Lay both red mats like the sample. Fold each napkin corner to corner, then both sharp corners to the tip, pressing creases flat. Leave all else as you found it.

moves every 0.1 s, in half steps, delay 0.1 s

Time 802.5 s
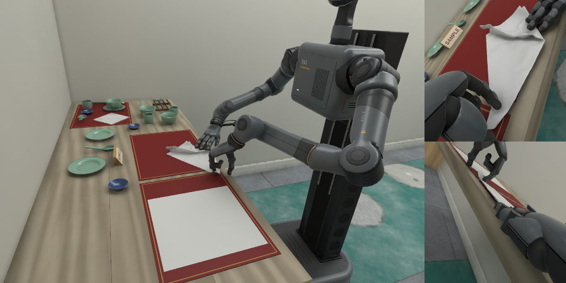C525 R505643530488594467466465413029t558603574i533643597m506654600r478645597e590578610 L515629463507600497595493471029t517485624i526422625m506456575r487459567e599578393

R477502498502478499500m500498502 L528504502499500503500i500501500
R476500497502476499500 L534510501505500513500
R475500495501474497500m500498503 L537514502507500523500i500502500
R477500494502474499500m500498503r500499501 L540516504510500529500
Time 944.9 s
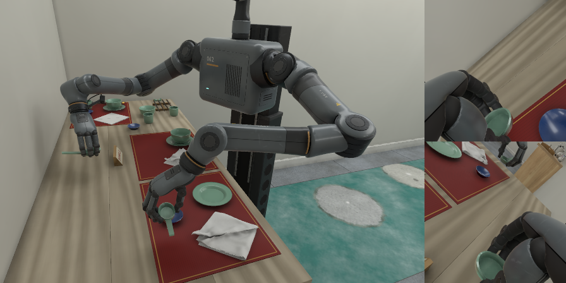C525 R400608456499600500553501415034t517518624i525569625m506570625r486563621e422572554 L479609380500600500595500532034t517478623i526429624m506427625r486433621e591560399

R499500503 L496500502
hold
hold
hold
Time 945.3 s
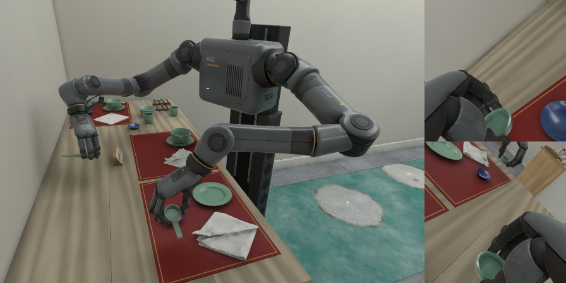C525 R401609453499600500555501417034t517518624i525569625m506570625r486563621e422572551 L481609379500600500594500534034t517478623i526429624m506427625r486433621e593561401

hold
L498516501
L496538505500502500500
L494566505
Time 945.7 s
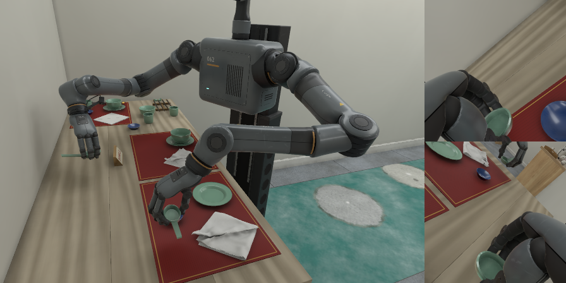C525 R401609453499600500555500417034t517518624i525569625m506570625r486563621e422572552 L481610379500600499594500534034t517478623i526429624m506427625r486433621e593561401

L494582505500502500500
L497572504
L500548500t500493499i500503500
L500524500t500498500i500501500m500501500
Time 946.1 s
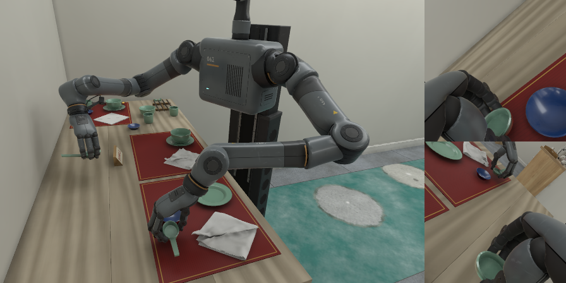C525 R401609453499600500555501417034t517518624i525569625m506570625r486563621e422572552 L480625380501600500594499533034t517478623i526429624m506427625r486433621e591568403

Lt500501500i500499500m500499500r500499500
Lt500501500m500498500r500498500
Lt500502500i500498500m500498500r500497500
Lt500502500i500497500m500498500r500497500
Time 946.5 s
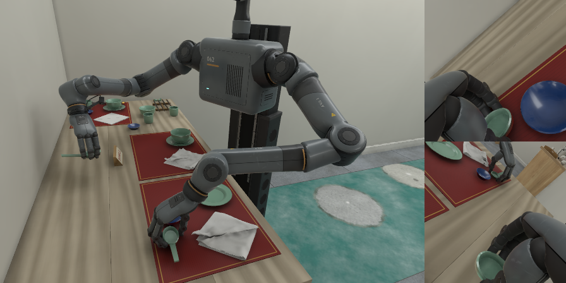C525 R401609453499600500555500417034t517518624i525569625m506570625r486563621e422572552 L480628380501600500594500533037t517480623i526428625m506426625r486432621e590570404

Lt500506500i501494500m500495500r499493500
Lt500508500i501492500m500493500r499488500
hold
hold
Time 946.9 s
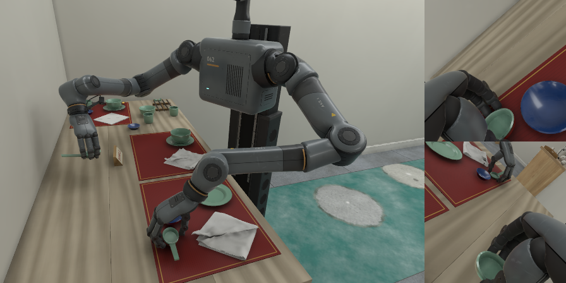C525 R401609453499600500555500417034t517518624i525569625m506570625r486563621e422572552 L480628380501600499594500533047t517485623i526422625m506421625r485425621e590570404

hold
Lr500499500
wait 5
L502500499
hold
hold
L500498500
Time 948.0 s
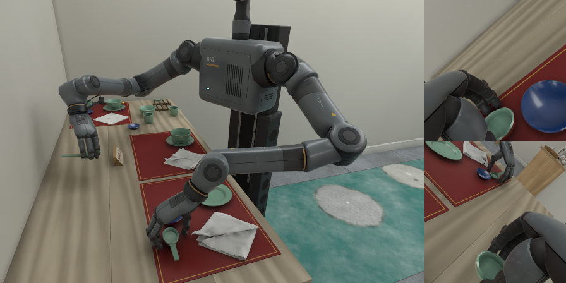C525 R401609453499600500555500417034t517518624i525569625m506570625r486563621e422572552 L480628379501600499594500533054t517489623i527419625m506418625r484418621e590570404

hold
R501500502500498500500 L500496500
R506500512500492500500 L500484500
R514498527500484500500 L496470502
R523498540500476500500t500509499i500495499m500495499 L480454506
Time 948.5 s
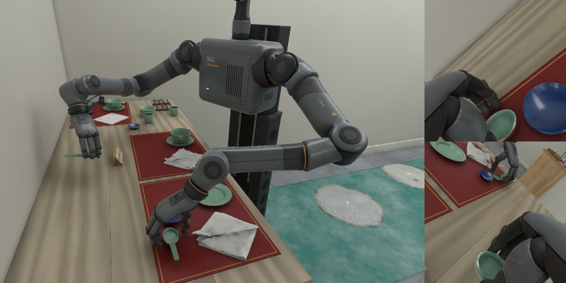C525 R402609455499600500559501419034t517518624i525569625m506570625r486563621e422572552 L480626379500600500594500533054t517489623i527419625m506418625r484418621e591569404

R527500549500468500500 L461446511500502500500
R527500553500466500500 L437454517500504500500
R527500553501466497500t500510498 L421470522500504500500
R527500553502464499500t500511498i500494498m500495498 L411480527500504500500
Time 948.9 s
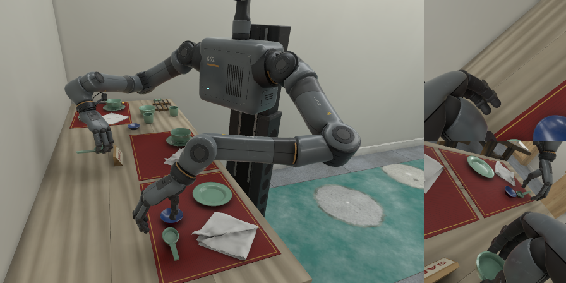C525 R407608466499600500576501434034t517518624i525568625m506570625r486563621e423570558 L470616382500600500595500531054t517489623i527419625m506418625r484418621e584568401

R529500553502464499500t500513498 L408488531500504500500
R530500554502466499500t501512498 L410488535500504500500
R530500554501466497500 L412488538500504500500
R527498553499466498500 L413488540498504501500
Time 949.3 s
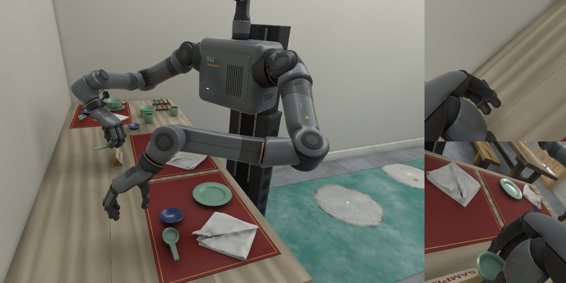C525 R413609477499600500590501457034t516518624i525568624m506570625r486563621e424568565 L450613389501600500596499529054t517489623i527419625m506418625r484418621e565572399

R529500553500466500500 L414488542498504501500
R529500553502466499500 L414488542501504502500e414490512
R529500553502466499500 L414488537501504502500
R527500553502464499500e504472529 L414488535499504503500
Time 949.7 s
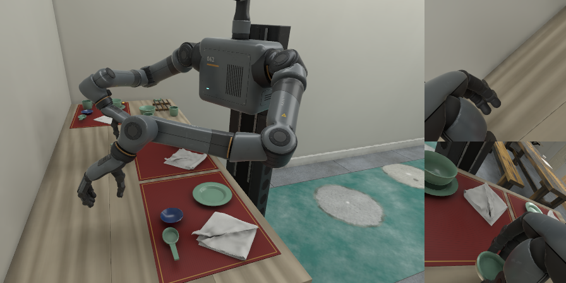C525 R419609489500600500598500481034t516518624i525568624m506570625r486563621e426565571 L430611397501600500597499526054t517489623i527419625m506418625r484418621e546572401

R528500551502466499500e498454530 L421490534498504501500
R524500542500472500500e499458525 L440492524
R518498531500480500500 L461494515
R511498517502490499500 L483498506501502502500
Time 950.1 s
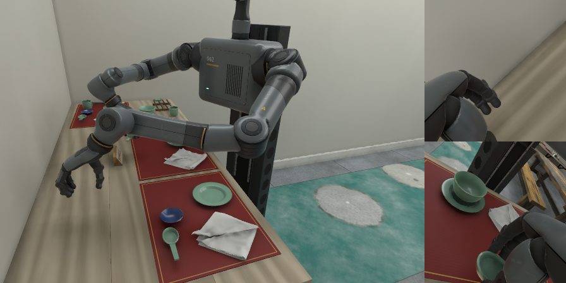C525 R424609499499600500600501504034t516518624i525568624m506570625r486563621e427558577 L415609403501600500597499523054t517489623i527419625m506418625r484418621e529568406

hold
L501500497
R500500500
B500500501
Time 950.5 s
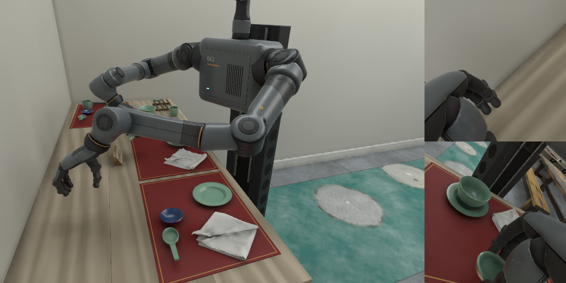C525 R425609501500600501600500507034t516518624i525568624m506570625r486563621e427557578 L414609403501600500597499523054t517489623i527419625m506418625r484418621e527567407

B496500510
B490500527
R502498499 L504498498 B483499547
Rt502512498 L508496498 B479499560
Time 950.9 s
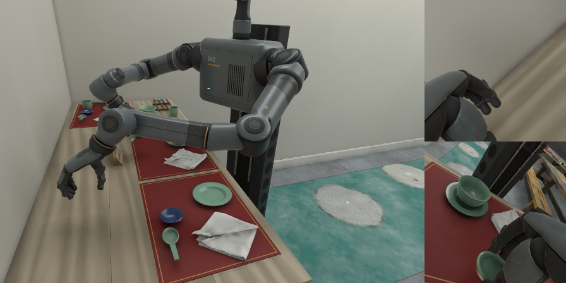C525 R427609498500600501599500512034t516518624i525568624m506570625r486563621e426557577 L420609400501600500596499527054t517489623i527419625m506418625r484418621e532567408

R505498497 B477499564
R502500499500498500500 B478499561
R498500501t501510499i500495499 B481499552
Rt501508499i500496499 B486499537
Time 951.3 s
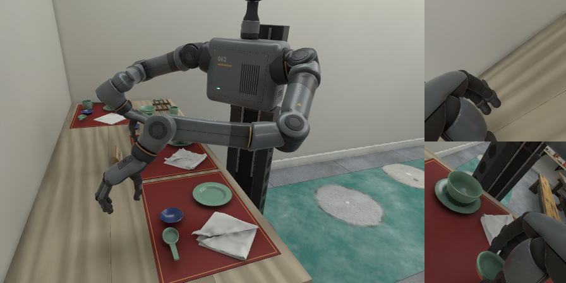C525 R439609485500600501595500531034t517518624i525568624m506570625r486563621e422557563 L450609388500600500589500545054t517489623i527419625m506418625r484418621e557567417

R498500501 B493500518
Rt501509499m500496499r500499500 L496502500
R496502500500502500500
L496502500
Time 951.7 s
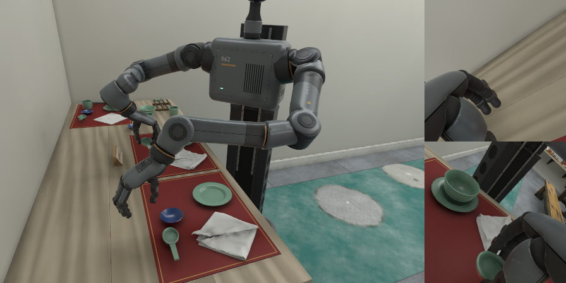C525 R442609482500600501594500535034t517518624i525568624m506569625r486563621e421557557 L458609386500600500587500549054t517489623i527419625m506418625r484418621e566567421

hold
hold
hold
hold
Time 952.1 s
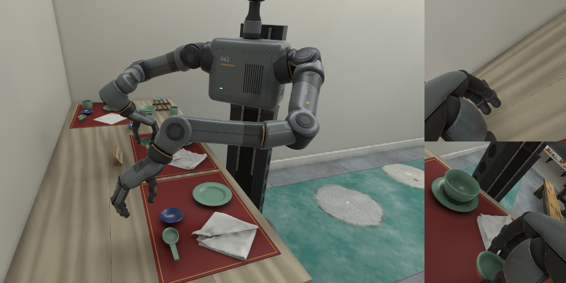C525 R441609483499600501594500534034t517518624i525568624m506569625r486563621e421557558 L458609386500600500587500549054t517489623i527419625m506418625r484418621e565567421

R498518501
R501538502
R501564502
R499580503
